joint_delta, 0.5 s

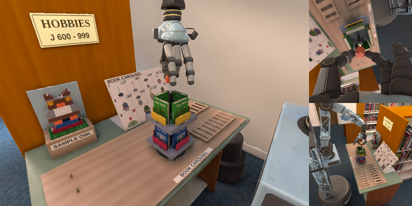R joints 13 5 10 125 8 53 -158, 511 8 346, -4 13 -99, -86 50 10, 25, tips 0 -26 175, 30 97 176, 0 23 177, -30 95 177. Torso joints 549. Camera 182 450 499, 62 -66 -43, -74 -67 -5

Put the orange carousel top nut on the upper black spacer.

R495515512498489503421485t500519493i500500500m500474490r500500500
